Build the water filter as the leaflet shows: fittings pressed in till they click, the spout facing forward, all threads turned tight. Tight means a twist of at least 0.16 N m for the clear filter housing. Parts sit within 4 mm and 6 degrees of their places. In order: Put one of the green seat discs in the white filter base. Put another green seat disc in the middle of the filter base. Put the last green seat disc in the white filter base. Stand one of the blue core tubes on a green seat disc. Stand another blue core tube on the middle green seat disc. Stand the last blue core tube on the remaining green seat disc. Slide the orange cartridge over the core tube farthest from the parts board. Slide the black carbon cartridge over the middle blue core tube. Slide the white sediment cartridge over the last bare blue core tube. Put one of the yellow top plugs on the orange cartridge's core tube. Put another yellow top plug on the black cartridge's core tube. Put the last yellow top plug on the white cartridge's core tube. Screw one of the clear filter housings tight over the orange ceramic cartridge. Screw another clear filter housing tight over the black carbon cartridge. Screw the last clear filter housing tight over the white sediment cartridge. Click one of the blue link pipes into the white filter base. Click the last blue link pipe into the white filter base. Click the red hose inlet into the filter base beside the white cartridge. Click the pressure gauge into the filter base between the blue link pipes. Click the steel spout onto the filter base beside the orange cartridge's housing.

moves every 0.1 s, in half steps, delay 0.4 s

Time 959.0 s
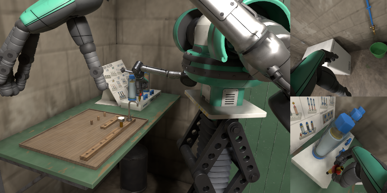C518 R490603615498600502523499597022t515526624i524562626m507563625r490543556l478542551e562561549 L470519332501600501599499511096t515512623i521394624m504394625r487393622l472396602e559523323

R496506502495500497500
R497510501
R500510500497500498500
R500512500
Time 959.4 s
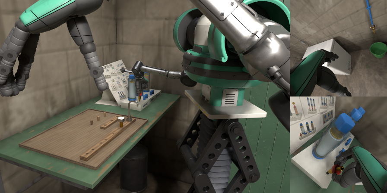C518 R490603615499600501523499597022t515526624i524562626m507563625r490543556l478542551e561560549 L470519332501600501599499511096t515512623i521394624m504394625r487393622l472396602e559523323

R500510500
R500512500
R500512500
R500512500
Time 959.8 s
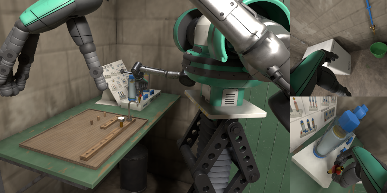C518 R489606615501600498523501597022t515526624i524562626m507563625r490543556l478542551e560560550 L470519332501600501599499511096t515512623i521394624m504394625r487393622l472396602e559523323

R500510500
R500510500t503525491m499488494
R500506500
hold
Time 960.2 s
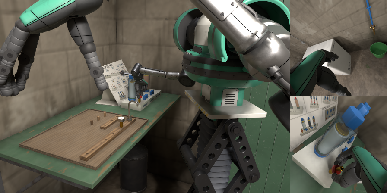C518 R489608615501600498523501597022t515526624i524562626m507563625r490543556l478542551e559561549 L470519332501600501599499511096t515512623i521394624m504394625r487393622l472396602e559523323

hold
hold
R500506500t503529490i498485494m500486494
R500512500t504535486i497482493m500483492
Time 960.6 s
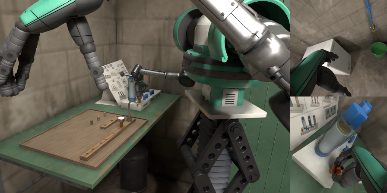C518 R489609615500600499523501597021t516526624i524562626m506563625r490543556l478542551e559561549 L470519332501600501599499511096t515512623i521394624m504394625r487393622l472396602e559523323

R500516500t504536485i497481493
R500522500m499483492
R500526500
R500530500
hold
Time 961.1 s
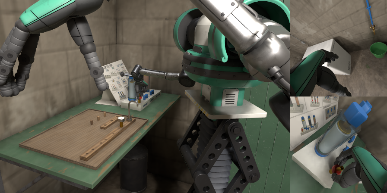C518 R489610615500600499523501597021t516526624i524561625m507563625r490543556l478542551e559561549 L471519332501600501599499511096t515512623i521394624m504394625r487393622l472396602e559523323

R500526500
R500516500
R500506500
R499498502
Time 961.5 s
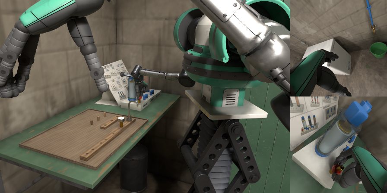C518 R489610615500600500523500597021t515526624i524561625m507562624r490543556l478542551e559561549 L471519331500600501599499511096t515512623i521394624m504394625r487393622l472396602e559523323

R497492501
hold
hold
hold
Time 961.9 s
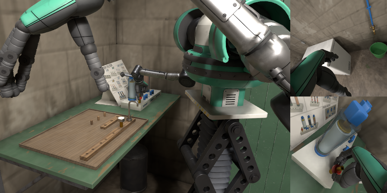C518 R489610615500600499523501597021t515526624i524561625m507562624r490543556l478542551e559561549 L471519332501600501599499511096t515512623i521394624m504394625r487393622l472396602e559523323

Rt502519495i498490497m499491497
R497496501t500499500i500499500m500499500
Ri500501500m500501500
Rt500499500i500502500m500502500
R498484499t500499499i500502499m500502499
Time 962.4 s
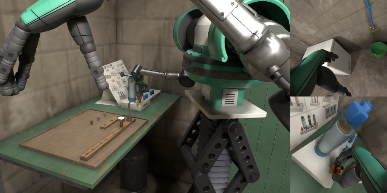C518 R489610615501600499523501597022t515525624i524561626m507563625r490543556l478542551e559561549 L470518332501600500599499511096t515512623i521394624m504394625r487393622l472396602e559523323

R500472500t500498500i500503500m500502500e507492509
R500462500t500497500i500507500m500504500r500499504l500499501e507490511
R502454501t500499500i499507500m500505500l501498505
R500436500t500494500i499511500m500509500r500498507l500499504
R500424496t500492500i499511500m500511500l500499503
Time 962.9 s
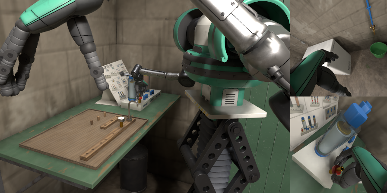C518 R489607615500600499523501597026t515523624i525563625m507566625r490543556l478542551e559561549 L470519332501600501599499511096t515512623i521394624m504394625r487393622l472396602e559523323

R495426474499494502500r500500503l500500502
R488438449499490502500t500496500r500500502
R482460420501484503500r500500502l500500502e519504491
R477480401501480503500e524510484
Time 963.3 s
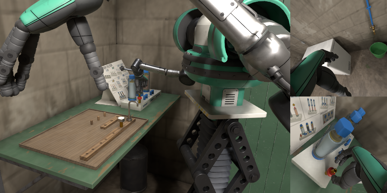C518 R489596615500600499523501597039t515519624i524573626m507573625r490541562l478540555e560559552 L470519332501600501599499511096t515512623i521394624m504394625r487393622l472396602e559523323

R476492391501478503500l500500502e522514478
R474496390500478504500r500499501e518514478
R474498390500476504500l501500501
R474500390500476504500l501500501
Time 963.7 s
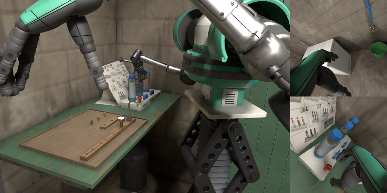C518 R487586605499600499516501599051t515514624i523579626m507580625r490541564l478540557e562559551 L470519332501600500599499511096t515512623i521394624m504394625r487393622l472396602e559523323

R474498390500478504500
R474498390498478503500e496508491
R472500389498478503500e492508493
R474504390500476504500e489508491
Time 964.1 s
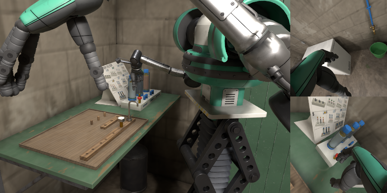C518 R482585580496600500498500600051t515513624i523579626m507580625r490540566l478540559e567562545 L470519332501600500599499511096t515512623i521394624m504394625r487393622l472396602e559523323

R473508392499476506500e485510489
R475516393497478505500e484512488
R477536401497480505500
R481556414498482503500
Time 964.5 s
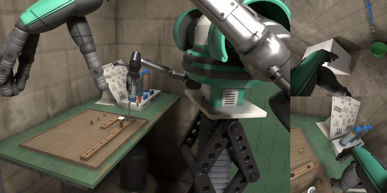C518 R477585557494600500482499598051t515513624i523579626m507580625r490540566l479540559e565564543 L470519332501600500599499511096t515512623i521394624m504394625r487393622l472396602e559523323

R483570430498484503500
R487570444498488503500
R493560468
R498544487
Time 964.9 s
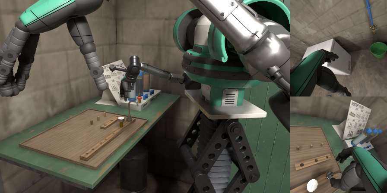C518 R472591535491600498467499595051t515513624i523579626m507580625r490540566l479540559e563567540 L470519332501600500599499511096t515512623i521394624m504394625r487393622l472396602e559523323

R501524498
Re500496507
hold
hold
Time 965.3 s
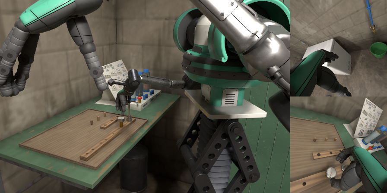C518 R469604526489599497461499592051t515513624i523579626m507580625r490540566l479540559e563569536 L470519332501600500599499511096t515512623i521394624m504394625r487393622l472396602e559523323

hold
hold
R502514501
R502530501t500503501i500497500m500497500
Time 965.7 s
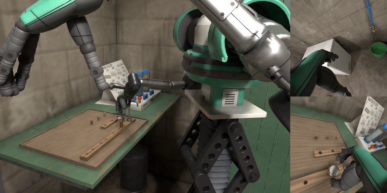C518 R470606526489599496461499592051t515513624i523579626m507580625r490540566l479540559e563568537 L470519332501600501599499511096t515512623i521394624m504394625r487393622l472396602e559523323

R502534501t500505501i500495500m500495500
R500526500t500505500
R500514500t500505500i500495500m500495500
Rt500505500i500495500m500495500
R500500500t500504500i500494500m500495500
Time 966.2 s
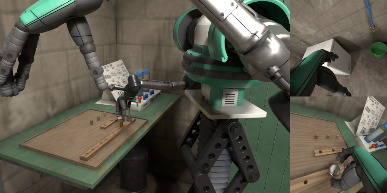C518 R470610526489599496461499592049t515514624i523578626m507579625r490540566l479540559e564568536 L470519332501600501599499511096t515512623i521394624m504394625r487393622l472396602e559523323

Rt500505500i500494500m500495500
Rt500505500i500494500m500495500
Rt500504499i500497499m500498499
Rt501514497i499493498m499495498r500501498l500500498
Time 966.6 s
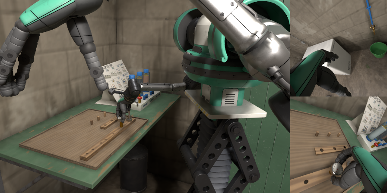C518 R470612526489599496461499592036t515521625i523572626m507572625r490540566l479540559e565568536 L470519332501600501599499511096t515512623i521394624m504394625r487393622l472396602e559523323

Rt502524493i499489497m499491496r500500497
R500496500t503527492i499487497m499489496l501500497
R500480500t503527492i499486496m500487496r500500497
R500460504t503526492r500500497l501501498
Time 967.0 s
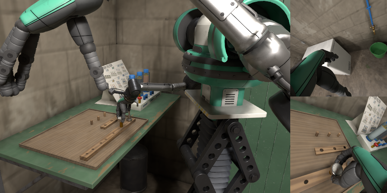C518 R470612526489599496461499592033t515521625i524569626m507569625r490540566l479540559e565568536 L470519332501600501599499511096t515512623i521394624m504394625r487393622l472396602e559523323

R501440519i498486496r500500497l500500498
R502426536r500500497l500500498
R502418552t503523493i498488497m499489496r500500497l500500498e499480534
R503414562t503526492i497486496m499487495l500501498
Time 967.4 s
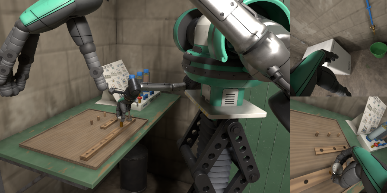C518 R470610526489599496461499592030t515524624i524568626m506569625r490540562l479540556e564568536 L470519332501600501599499511096t515512623i521394624m504394625r487393622l472396602e559523323

R505412566r500501498l500501498
R504416568i498486496l500501498
R506426573r499501498
R507440583
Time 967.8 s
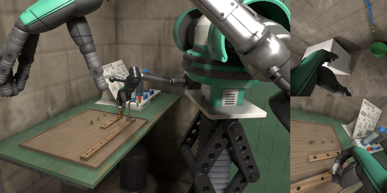C518 R470594534489599496461499592030t515524624i524568626m506569625r491540559l479540554e564565542 L470519332501600501599499511096t515512623i521394624m504394625r487393622l472396602e559523323

R510462594
R514478603r500502499e522484518
R516488607e526484515
R518490608
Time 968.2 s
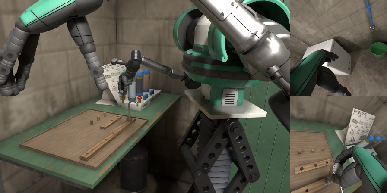C518 R471578548489599496461499592030t515524624i524568625m506569625r490541557l478541551e565562547 L470519332501600501599499511096t515512623i521394624m504394625r487393622l472396602e559523323

R521490607
R523492606
R529492605
R532492604
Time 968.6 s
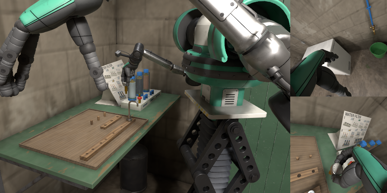C518 R474573569489599496460499592030t515524624i524568625m506569625r490543556l478541551e569559549 L470519332501600501599499511096t515512623i521394624m504394625r487393622l472396602e559523323

R534492604e510482515
R537492603
R540494602
R544498600
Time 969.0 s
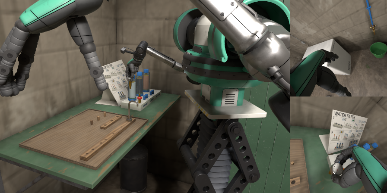C518 R478571591489599496460499592030t515524624i524568625m506569625r490543556l478541551e571557551 L470519332501600501599499511096t515512623i521394624m504394625r487393622l472396602e559523323

R545504598
R548514596
R549522594
R550528592
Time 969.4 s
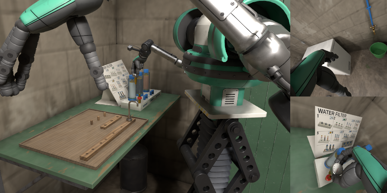C518 R485570610489599496460499592030t515524624i524568625m506569625r490543556l478541551e572554553 L470519332501600501599499511096t515512623i521394624m504394625r487393622l472396602e559523323

R549534591
R547540586
R538558566503500499500
R524578542
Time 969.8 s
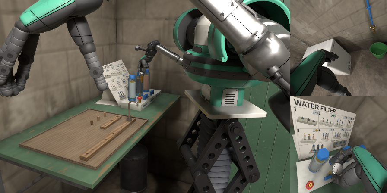C518 R495573633489599496460499592030t515524624i524568625m506569625r490543556l478541551e571551557 L470519332501600501599499511096t515512623i521394624m504394625r487393622l472396602e559523323

R510588518e491508495
R502584504e492512493
R501568498
R499548497
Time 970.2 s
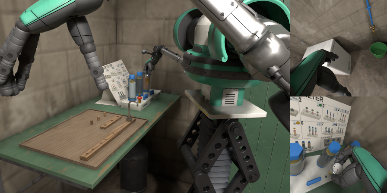C518 R504583650489599497460499592030t515524624i524568625m506569625r490543556l478541551e568549560 L470518332501600501599499511096t515512623i521394624m504394625r487393622l472396602e559523323

R498522499
R499508497
hold
hold
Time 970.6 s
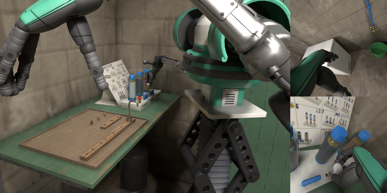C518 R505598652489599497460498592030t515524624i524568625m506569625r490543556l478541551e566551558 L470519332501600501599499511096t515512623i521394624m504394625r487393622l472396602e559523323

R500498500
hold
R499502502
R499506502
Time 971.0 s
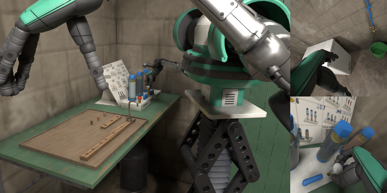C518 R505600652489599498460498592030t515524624i524568625m506569625r490543556l478541551e566551558 L470519332501600500599499511096t515512623i521394624m504394625r487393622l472396602e559523323

R498508499499500497500
R498510499
R500510500
R500512500501500498500
R500512500
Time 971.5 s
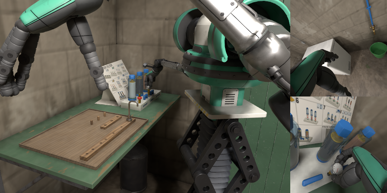C518 R504601652489599497460498592030t515524624i524568625m506569625r490543556l478541551e565551558 L470519332501600500599499511096t515512623i521394624m504394625r487393622l472396602e559523323

R500512500
R500512500
R500512500
R500510500
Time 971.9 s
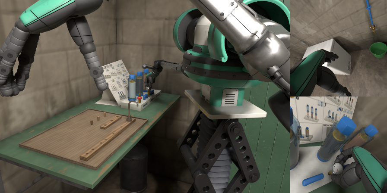C518 R504604652490600498460498592030t515524624i524568625m506569625r490543556l478541551e564551558 L470519332501600501599499511096t515512623i521394624m504394625r487393622l472396602e559523323

R500510500
R500508500
hold
hold
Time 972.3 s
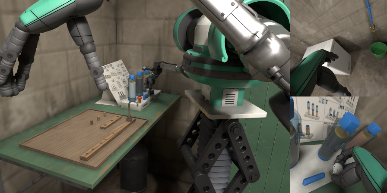C518 R504606652491600498461499592030t515523624i524568625m506569625r490543556l478541551e563551558 L470519332501600501599499511096t515512623i521394624m504394625r487393622l472396602e559523323

hold
R499508502t504530490i497483495m500486495
R501512503t505536486i497480493m500483493
R501518503t505538485
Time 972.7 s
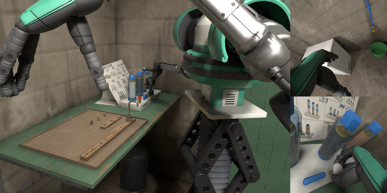C518 R505607652490600498461498592030t515523624i524568625m506569625r490543556l478541551e563552558 L471519332501600501599499511096t515512623i521394624m504394625r487393622l472396602e559523323

R499524502m499483493
R499528502
R502530501
hold
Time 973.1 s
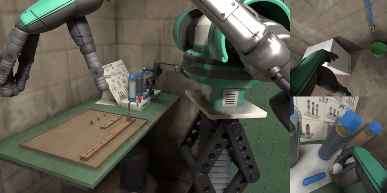C518 R504607652490599498461498592029t515523624i523567625m507568625r490543556l478541551e562551558 L471519331501600501599499511096t515512623i521394624m504394625r487393622l472396602e559523323

hold
R502516501
R502506501
R501498503
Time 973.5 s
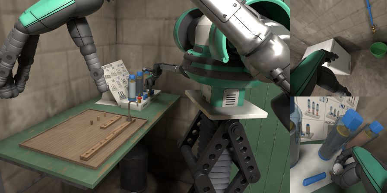C518 R504608652490599499461497592029t516523624i523566625m507567624r490543556l478541551e562551558 L471519331500600501599499511096t515512623i521394624m504394625r487393622l472396602e559523323

R502494501
R500492500
hold
hold
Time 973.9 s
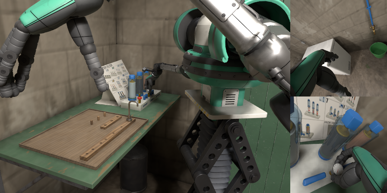C518 R504607652490600498461498592029t516522624i523566625m507567624r490543556l478541551e563552558 L470519332501600501599499511096t515512623i521394624m504394625r487393622l472396602e559523323

R499496502t501521495i499491498m499492498
Rt500501500i500499500m500499500
Rt500499500i500501500m500501500
R499494502t500499500i500502500m500502500
R500476500t500499500i500502500m500502500
R500452500t500499499i500503500m500503500
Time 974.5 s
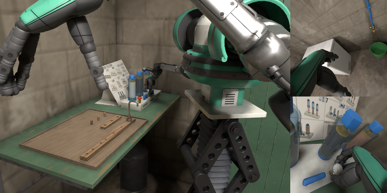C518 R504607652490600498461498592031t516521625i524566625m506567625r490543556l478541551e563552558 L470518332501600500599499511096t515512623i521394624m504394625r487393622l472396602e559523323

R502428501t500498499i500504500m500504500r500500503l500499502
R501410498t499499499i500504500r500499504l500498505
R498402492500500500500t499501500i500503500r500498507
R493408480503500502500
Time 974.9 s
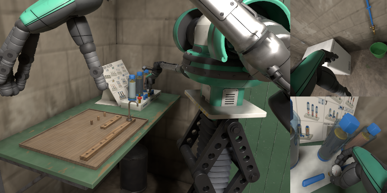C518 R504602652490600498460498592036t516519625i524569625m506570625r490543556l478541551e564551559 L470519332501600500599499511096t515512623i521394624m504394625r487393622l472396602e559523323

R480438447514500504500t500502500i500501500m500501500r500501503l501500502
R468470412524502507500r500500502
R463490390527502509500t500501500r500500502l501500502e549554424
R463494385528502512500l500500502e543552419
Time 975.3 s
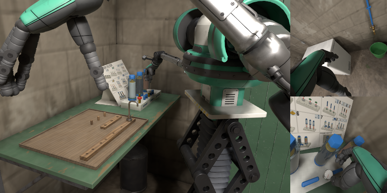C518 R504583650490599499460497592039t515518624i524573625m506573625r490541562l478539556e569549559 L470519332501600500599499511096t515512623i521394624m504394625r487393622l472396602e559523323

R466496385529502510500e533550413
R471500383529502510500r500499501l500500501e524548403
R476498384531502511500e532534405
R483498383532504512500e548512422
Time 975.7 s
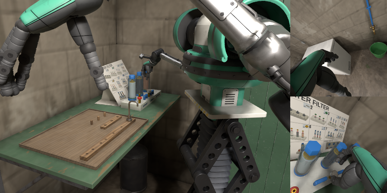C518 R497579630484597518463477590039t515520624i524573625m506574625r490541565l479539558e578559545 L470519332501600500599499511096t515512623i521394624m504394625r487393622l472396602e559522323

R493500382532504512500e559494435
R502500383533504510500e562482441
R510500383533504510500e562474450
R518500383533502510500e560466465
